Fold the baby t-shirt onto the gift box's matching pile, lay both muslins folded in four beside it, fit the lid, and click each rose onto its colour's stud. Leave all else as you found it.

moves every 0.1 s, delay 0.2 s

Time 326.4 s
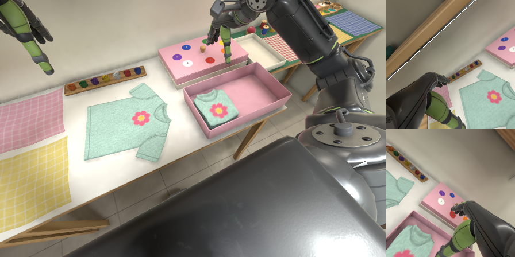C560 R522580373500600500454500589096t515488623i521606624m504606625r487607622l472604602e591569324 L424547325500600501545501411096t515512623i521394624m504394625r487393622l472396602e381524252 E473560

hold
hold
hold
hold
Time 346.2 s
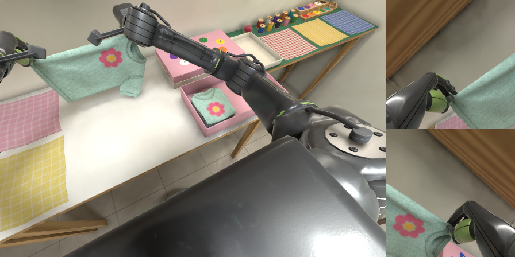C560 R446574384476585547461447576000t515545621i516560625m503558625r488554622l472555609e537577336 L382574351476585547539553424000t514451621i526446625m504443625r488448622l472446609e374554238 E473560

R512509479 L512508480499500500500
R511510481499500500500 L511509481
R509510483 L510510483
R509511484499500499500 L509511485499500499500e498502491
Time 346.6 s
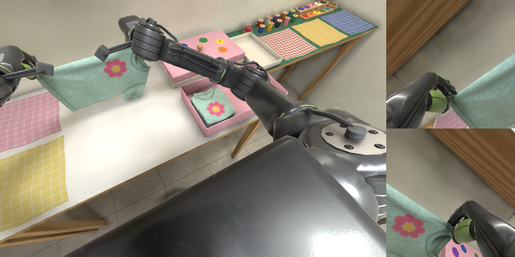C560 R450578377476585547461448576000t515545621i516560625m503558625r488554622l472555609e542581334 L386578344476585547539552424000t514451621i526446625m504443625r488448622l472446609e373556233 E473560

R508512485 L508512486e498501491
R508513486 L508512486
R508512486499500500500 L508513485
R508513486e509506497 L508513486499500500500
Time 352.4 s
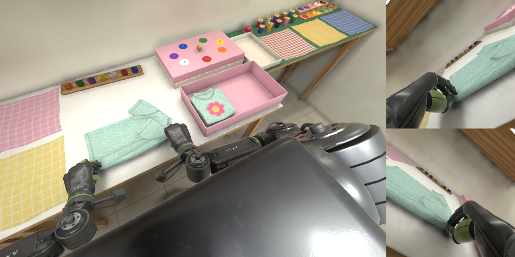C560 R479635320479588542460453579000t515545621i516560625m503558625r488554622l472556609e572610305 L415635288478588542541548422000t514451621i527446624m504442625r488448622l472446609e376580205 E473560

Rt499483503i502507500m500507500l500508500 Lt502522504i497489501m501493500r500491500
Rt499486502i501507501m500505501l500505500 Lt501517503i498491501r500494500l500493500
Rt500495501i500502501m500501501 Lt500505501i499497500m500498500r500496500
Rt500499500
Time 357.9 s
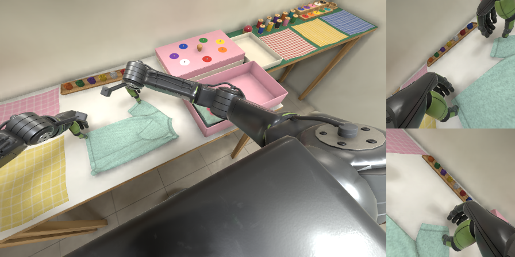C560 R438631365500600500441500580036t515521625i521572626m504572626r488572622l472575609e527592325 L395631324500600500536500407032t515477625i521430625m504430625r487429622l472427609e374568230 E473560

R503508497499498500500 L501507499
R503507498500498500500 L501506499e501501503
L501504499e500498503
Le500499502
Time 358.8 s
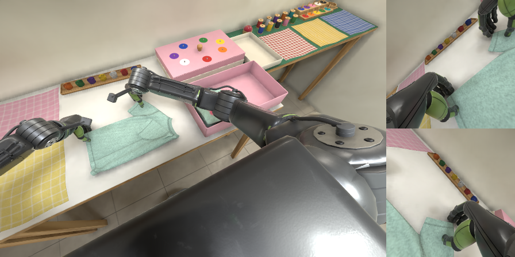C560 R439636364500600500437500577036t515521625i521572626m504572626r488572622l472575609e528594324 L395636323500600500536500407032t515477625i521430625m504430625r487429622l472427609e375569231 E473560

R501503499 L502502500
R502502500 L501502499
R502503500 L501502499
Rt501500500 L501503499t501500500
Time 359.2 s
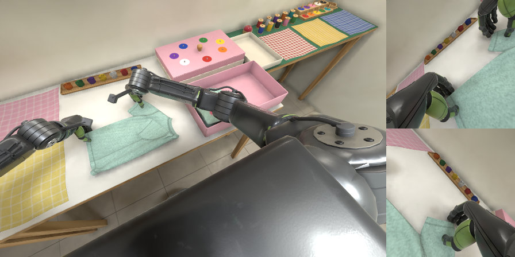C560 R439637364500600500437500577036t514521624i521572626m504572626r488572622l472575609e528595324 L395637323500600500536500407032t514477625i521430625m504430625r487429622l472427609e375569231 E473560

hold
R501503500
hold
Rt500501500i500499500m500499500r500496500l500496500 Lt501499500i500501500r500504500l500504500
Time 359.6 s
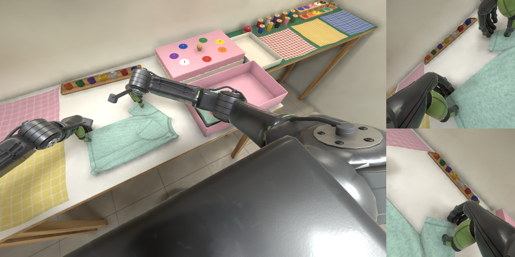C560 R439637365500600500437500577036t515522624i521572626m504572626r488572622l472575609e528595324 L395637324500600500536500407032t514476624i521430625m504430625r487429622l472427609e375570232 E473560

Rt501508499i500495499m500497499r500493500l500493500 L500503499t501494499i499503499m500501500r500506500l500506500
Rt501516497i500491498m500495498 Lt502487497i499507498m500503499
Rt502519495i499490497m500494498 Lt502480495i499510498m500505499
Rt502517495i499491498m500495499r500498500l500498500 Lt502479493i500510497m500506498r500501500
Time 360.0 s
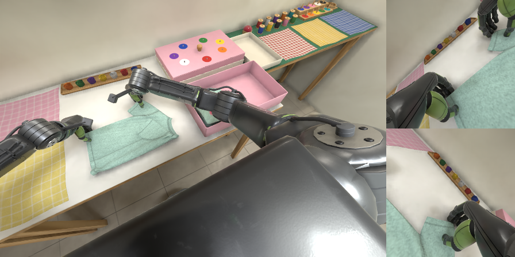C560 R439637365500600500437500577030t515525624i521569625m504570625r488567622l472569609e527595324 L395637324500600500536500407028t514474624i521432625m504430625r487434622l472432609e375570232 E473560

R501501499t501510497m500496499r500497500l500497500 Lt503476490i500513496m500508498r500502500l500502500
R502501499t500501501i500499501m500498501r500497500l500497500 L502501498t501489496i500508498m500505499r500503500l500503500
Rt499495503r500497500l500497500 L502501498t500498500i500503500m500501501r500504500l500504500
R502502499t499494503i501501501m500499501r500497500l500497500 L502502499t500502502i500502501r500504500l500504500
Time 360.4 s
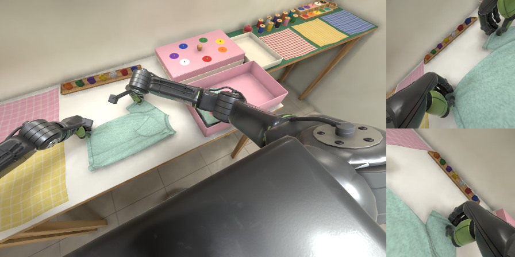C560 R439638364500600500437500578005t517542620i520560623m504564623r488564622l472566609e528595324 L395638323500600500536500407000t516455619i521441623m504439623r487436622l472434609e375570231 E473560

Rt499494502r500497500l501497500 Lt500505503i500501501r500503500l500503500
R501503499t499494502r500497500l501497500 L501503499t499506503i500500501m500500501r500503500l500503500
Rt499493502i500501501 Lt499505502
R502504499l500499500 Lt500505502r500502500
Rt500492503i500503501m500501501r500502500l500502500 Lt500506502i500497501m500499501r500499500l500499500
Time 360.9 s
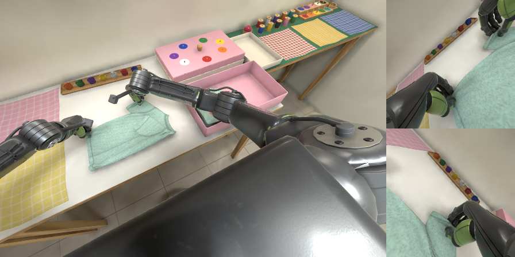C560 R438637365500600501437499577008t516539622i521560624m504563624r488559622l473561609e528595324 L395637324500600500536501407004t516459622i521442624m504439624r487442622l472440609e375570231 E473560

R502504499t500491503i500505501m500502501r500506500l500505500 Lt499510502i500495501m500497501r500495500l500495500
R502503499t500490503i500506501m500503501r500508500l500507500 Lt499512502i500493501m500496501r500492500l500493500
Rt499489502l500506500 Lt499512502i500493501l501494500
Rt499488502 Lt500511502i501494501
Rt499488502 L501504498t500510502m500497500
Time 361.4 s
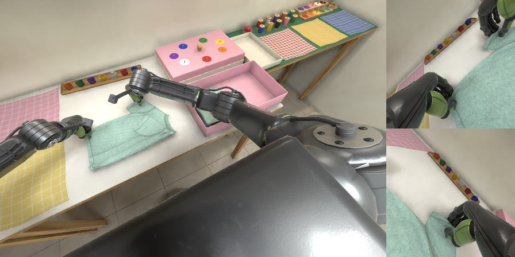C560 R438637365500600501437500577015t516536623i521565625m504566626r488565622l473567609e528595324 L395637324500600500536501407013t515465623i521438624m504436625r487436622l472434609e375570231 E473560

Rt500489502 Lt501509502i501496501
Rt500494502i500499500m500499500r500496500l500496500 L501503498t501505502i500498501r500503500l500502500
R502504499t501504500i500496499m500497499r500493500l500493500 Lt501495500i499502500m500503500r500505500l500505500
Rt501512497i500492498m500495498 Lt502483495i499509497m500506498
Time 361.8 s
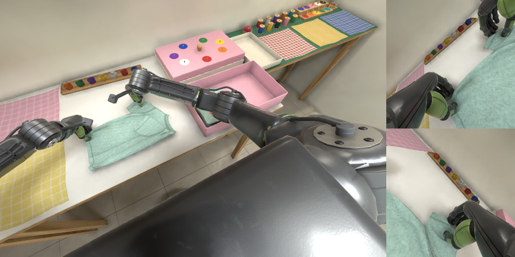C560 R438637365500600500437500577021t515530624i521566625m504566626r488567622l473569609e528595324 L395637324500600500536500407021t514470624i521434625m504433625r487434622l473433609e375570232 E473560

R502503499t502517495i500490497m500495498 Lt504473489i499515495m500509497
Rt502516494i500492497m500495498r500498500l500498500 Lt504475489i500514496m500508498r500502500l500502500
Rt502514495i499492498m500495499 Lt502485493i500509497
R502501499t501510496i499494498r500498500l500498500 Lt502486494i500509498r500502500l500502500
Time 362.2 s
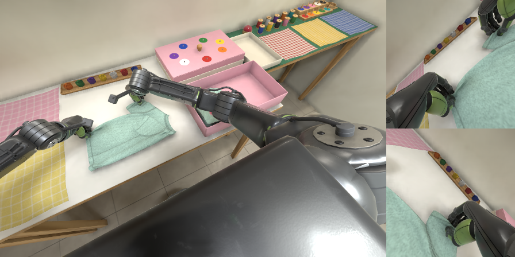C560 R439638364500600500437500577002t516542621i521558623m504561624r488560622l473562609e528595324 L395638324500600500536500407000t516456620i521442623m504441623r487439622l473437609e375570231 E473560

R502502500t501507498i499495499m500498500 Lt501490496i499507498r500503500l500503500
Rt501504499i500496499r500497500l500498500 L502502499t500495499i499504500m500500501
R502503500t501500500i500498500m500500501l500498500 Lt500499500i500503500m500499501r500502500l500502500
L501503499t500500501i500502500
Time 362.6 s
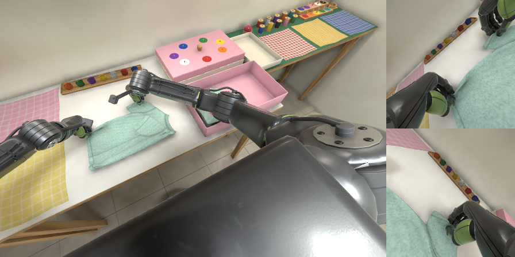C560 R439638365500600500437500577000t515543621i520558624m504558624r488558622l472560609e528595324 L395637324500600500536500407000t516456620i521442624m504443623r487442622l473440609e375570231 E473560

Rl500499500 Lt500502501i500501500m500499501r500499500l500499500
Rt501504499i500496499m500499499 Lt499508503i500496501m500502501r500506500l500505500
Rt502516494i500490497m501496498 Lm500503501
Rt504527485i499484493m501492496 Lm500504501r500506500l500506500
Rt504528485i499483493r500499500l500499500 Lm500504501r500505499l500506500
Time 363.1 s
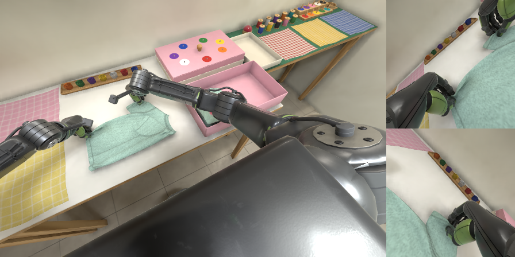C560 R439638365500600501437499577000t516542621i521557624m504558624r488556622l472558609e528595324 L395637324500600500536501407001t515459622i521442624m504443625r487446622l472444610e375570231 E473560

Rt504528484i499482492m500492497 Lm500505500
R502503500i499481492r500498500l500499500 L501503498t500505501m500505500
Rt504528484m500491497l500498500 Lm500505500r500501500
Rt505529484i500480492r500498500 Lt501495499i500503499m500502499r500496500l500496500
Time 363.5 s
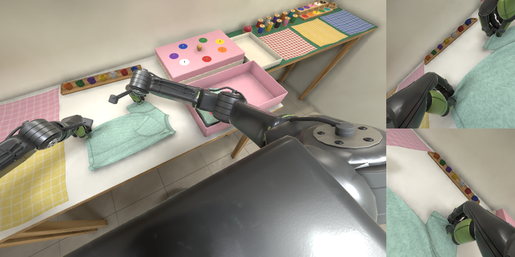C560 R438637365500600501437499577000t516544621i521558624m504556624r488555622l472557609e528595324 L395637324500600500536501407002t515461623i521439625m504449625r487452621l472451610e375570232 E473560

Lt502479492i500511496m501504496
Rt506530483i502479491m501491496l500499500 Lt505467483i499518493m501508494r500497500
Rr500499500l500499500 Lt505467481i499516493m501510494
R501503499
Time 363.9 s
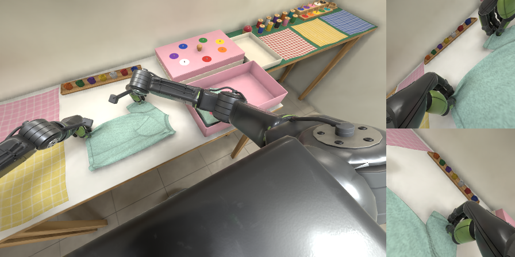C560 R439637365500600501437499578000t516545621i521558625m504555624r488553622l472555609e528595324 L395637324500600500536500407000t516458622i521443624m504449625r487449621l472448610e375570232 E473560

R502503500499500499500 Li500517493
L501503499r500501500l500501500
Li499518493m501510495
hold
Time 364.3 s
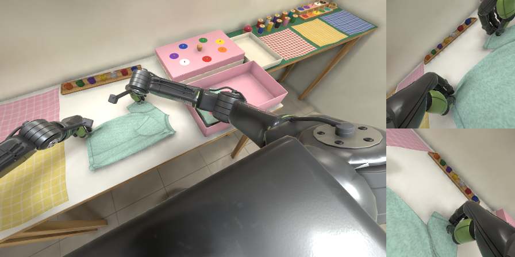C560 R438637365500600500437500577000t514545621i516558625m504555624r488552622l472554609e528595324 L395637324500600500536500407000t516456622i522442624m504451624r487449621l472447610e375570232 E473560

Lt504469482r500501500
Li499519492m503508496l500501500
hold
R502503499500500500500 Lm501509495
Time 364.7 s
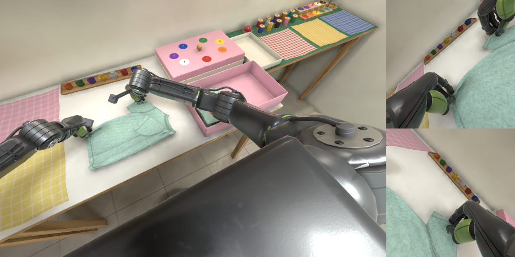C560 R438637365500600500437500577000t514545621i517558625m504555624r488552622l472554609e528595324 L395637324500600500536500407000t516455622i521442624m502453623r487450621l472448610e375570232 E473560

R502501499 L502502499500500500500
R502499499501500501500 L502502499501500501500m497510495
R503495498502501501500i503478491m501491496 L502500498502500501500
R503491497503501502500 L502499497503500501500
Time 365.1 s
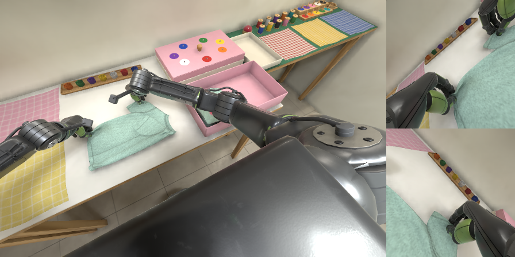C560 R439637364499600501437499577000t514545621i517558625m504555624r488552622l472554609e528595324 L395637324499600501536501407000t519456622i524442625m508452625r487450621l472449610e375570231 E473560

R502487495503501503500r500499500 L502497498504500501500
R503485494504502504500t505529483i500477490l500499500 L502495498505500502500
R505484493504502504500m501491496 L502493497505500502500
R506484492505502504500t504529483 L503493496506499502500
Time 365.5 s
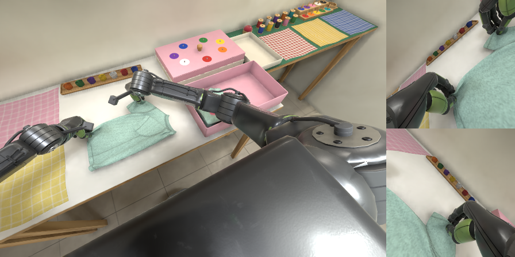C560 R439634363496600505438494578000t516545621i520558625m504555624r488552622l472554609e531596323 L395637323498600506536506407000t519455622i524441625m508452625r487450621l472449610e375571229 E473560

R506484490506502504500 L503493496507499503500
R507485487506502505500m500490495r500499500l501499500 L503494496507499504500
R508486485506502505500 L503494495508499504500
R508487485506502505500 L504494495508500503500
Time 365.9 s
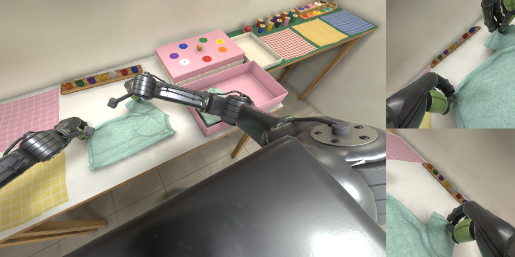C560 R441628360491599512441485579000t517546621i523558626m505555625r488551622l472553609e535598323 L396634322495599514537515408000t519455622i524441625m508452625r487450621l472449610e374572225 E473560

R509489484507502505500e511506496 L504495494508500503500
R510490482507503505500e512506495 L504496494508499503500
R510493481507503505500 L505497494508499504500
R510495482507502505500 L504497494508499504500
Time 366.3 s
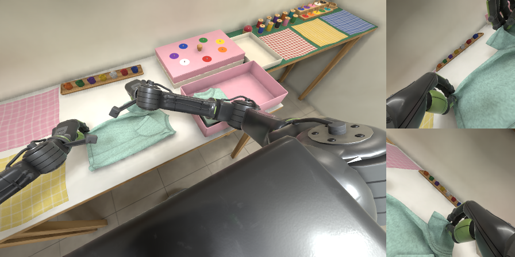C560 R444622354484596524446471579000t517546621i523558626m504554624r488550622l473552609e540601321 L397632320489596526536529411000t519455622i524441625m508452625r487450621l472449610e374574220 E473560

R510498481507502505500 L504499493508499504500
R510500481506502504500 L504499493508499503500
R510503481506502504500 L505500493507499503500
R510504482506503504500 L505500494507500503500
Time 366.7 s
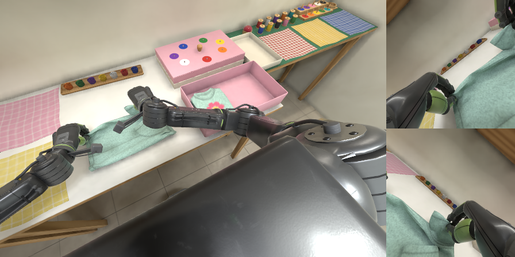C560 R448621346478591535451459577000t517546621i523558626m504554625r488550622l473552609e545606317 L398632318484591537536541416000t519455622i524441625m508452625r487450621l472449610e375577216 E473560

R510506483506503504500 L505501494507500504500
R510507483506502504500e509508489 L504502494507499504500
R509509484506502503500 L504502494507499503500
R508510485506502503500 L504502495507499503500
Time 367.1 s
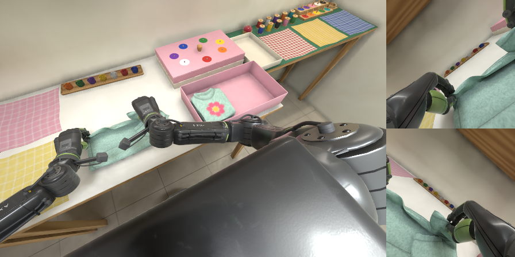C560 R452623339475586544457449575000t517547621i523559626m504554625r488550622l473552609e549611311 L399632316479586546534551421000t519455622i524441625m508452625r487450621l472449610e376580212 E473560

R507511486505502503500 L504503495506499503500
R507512488504501503500 L504503495505500503500e502504498
R506512490503501502500 L503503496505501502500
R505511492503501502500 L502502497505500502500
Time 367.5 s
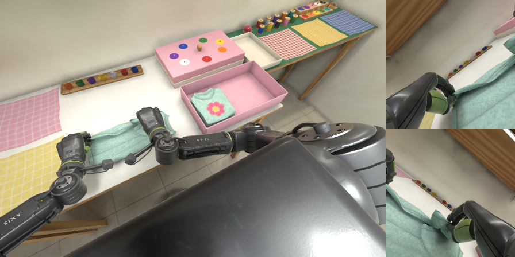C560 R455627334472581552462442571000t517547621i523559626m504554625r488550622l473552609e552614306 L400633314475580554533560427000t519455622i524441625m508451625r487450621l472449610e378584210 E473560

R504509493503501502500 L502502497504500502500
R504508494502500501500 L502501498503500502500
R503506496502500501500 L502501498
R502504498 L502501499501500501500
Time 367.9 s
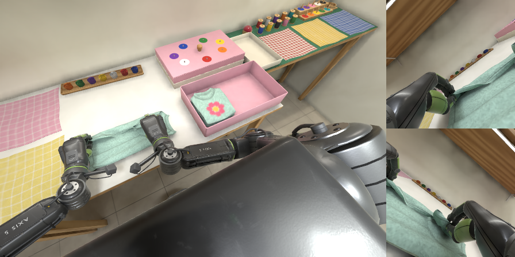C560 R456632331471578556464437569000t517547621i523559626m504554625r488550622l473552609e555616302 L400634313473576559531565431000t519455622i524441625m508451625r487450621l472449610e379585209 E473560

R501502499
R501500499
hold
hold
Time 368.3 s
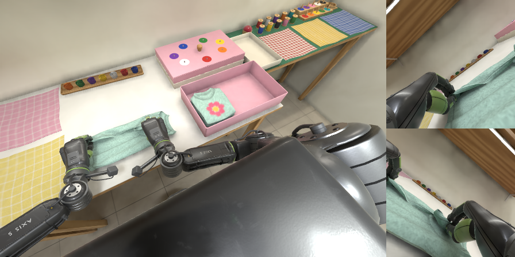C560 R456634330471577557464436568000t517547621i523559626m504554625r488550622l473552609e555617301 L401635313472575560531566432000t519455622i524441625m508451625r487450621l472449610e379586209 E473560

hold
R502499498 L501498499
R503499497500501500500 L502498497
R504498495 L503498495501500500500
R504498494500501501500e500500499 L503498495
R505498494501501501500 L503499495
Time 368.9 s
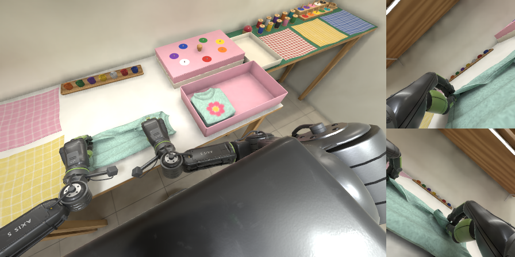C560 R457634329471577557464436568000t517547621i523559626m504554625r488550622l473552609e556617300 L401635312472575560531566432000t519455622i524441625m508451625r487450621l472449610e379586209 E473560

R505498495501502501500 L503499495
R504499494 L503498495
R504499494500501500500 L503498495
R504498495500501500500 L503498496
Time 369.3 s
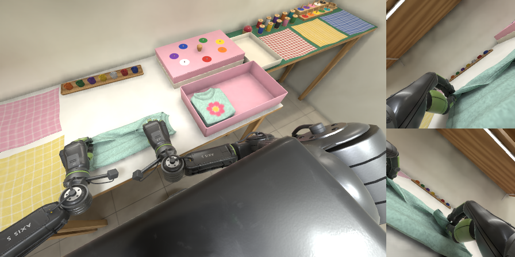C560 R459633327472576558467435569000t517547621i523559626m504555625r488550622l473552609e556618299 L402635310472574561531567432000t519455622i524441625m508451625r487450621l472449610e379586207 E473560

R503499496 L502498497
R502499497
hold
hold
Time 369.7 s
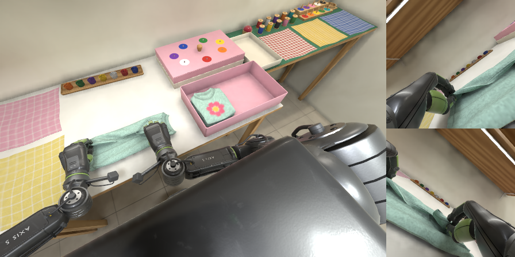C560 R460633325472576558468435569000t517547621i523559626m504555625r488550622l473552609e556618298 L402634309472574561531567432000t519455622i524441625m508451625r487450621l472449610e379585206 E473560

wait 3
Rt502519490i497483493m500494497r500503500l499503500 Lt500479489i497515494m497505496r500497501l500497500
Rt499500499i498494497m500502499r500508500l499508500 Lt497498498i498505498m496493500r500491501l500494500
Rt499486503i499502499m500507500l500510500 Lt496512502i498498500m498488500r500489500l500488500
Rt499484504i499504500m500508501r500508500l500508500 Lt497515503i498497500m499486501
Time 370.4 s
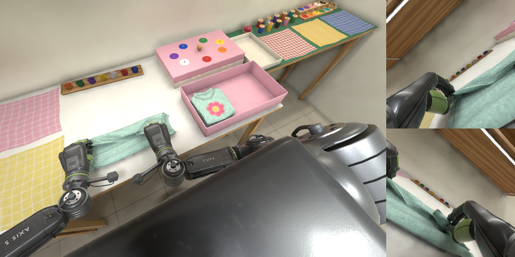C560 R460633324472576558467435569000t517547621i522559626m504555625r488551622l473553609e556618297 L402634308472574561531567432000t519455622i523441625m507451625r487450621l472448610e379585206 E473560

Rt499485503m500506501r500506500l500505500 Lt497515503i498495501m500490501r500494500
Rt500494501m500502500l500503500 Lt499506501i499498501m500496501r500497500l501497500
Rt500499500 Lt500501500m500500501
Rt500502500 Lt501499500i501501500m500501500
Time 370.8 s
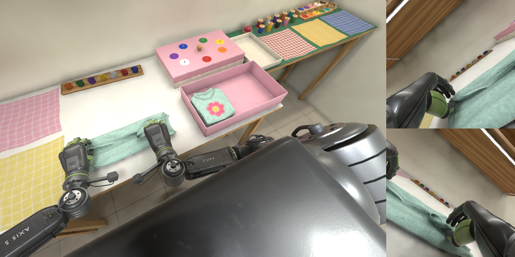C560 R460633324472576558467435569016t515531624i521562626m504563625r488561622l472563609e556618297 L402634308472574561531567432016t515468624i521438625m504437625r487439622l472437610e379585206 E473560

Ri501500500
Rt500501500
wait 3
R503498498 L502499498
R504496495499500500500t500499500r500501500 L503498496i500499500
R505494492498500499500 L504496494499500499500
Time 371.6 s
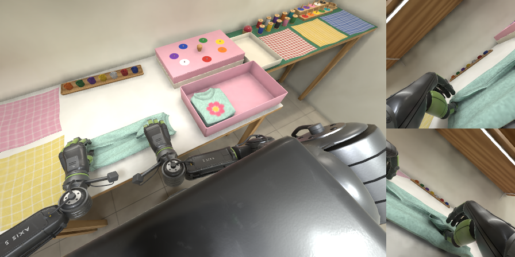C560 R460633324472576558467435569016t515531624i521563626m504563625r488563622l472565609e556618297 L402634308472574561531567432016t515469624i521438626m504437625r487437621l473435610e379585206 E473560

R506493491i500501500m500501501l500501500 L505495492r500499500l500499500
R506491491498500499500 L506494491
R505489493497499498500t500499500i500502500m500502500r500502500l500502500 L506494491499501500500t500501500i500499500m500499500
R503484496495496497500e500496508 L504492491497501499500
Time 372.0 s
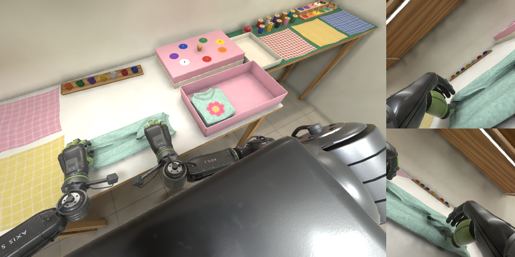C560 R461631322473578557467437570017t515531624i521563626m504563625r488564622l472565609e557619296 L403633306473575560531566432017t515469624i521437626m504437625r487437621l473435610e379584205 E473560

R502481499494494496500t500498500i500502500m500502500r500502500l500502500e500494514 L503490491496501498500t500502500i500499500m500498500r500499500l500499500
R502480500493493496500 L502487492495501498500
R502480501492492495500t500498500i500502500m500502500r500502500l500502500 L499484491493501497500i500498500r500498500l500498500
R501483500492491495500 L496483490493501497500t500501500m500499500
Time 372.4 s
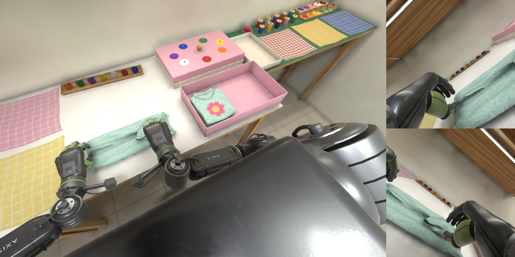C560 R463626319474583550461444572021t515529625i521565626m504565625r488565622l472567609e557618299 L405630302475578558532563429019t515470624i521436626m504436625r487436622l473434610e378581202 E473560

R499486500493490495500t500498500l500502500 L494483490493501497500t500502500m500499500r500498500l500498500
R498489500495490496500m500501500 L493483491493501497500m500499500
R496491500497489496500t500498500i499501500m500502500r500501500 L492483492493501497500i500499500m500499500
R494492500497488496500m500501500 L491485493494501498500m500499500
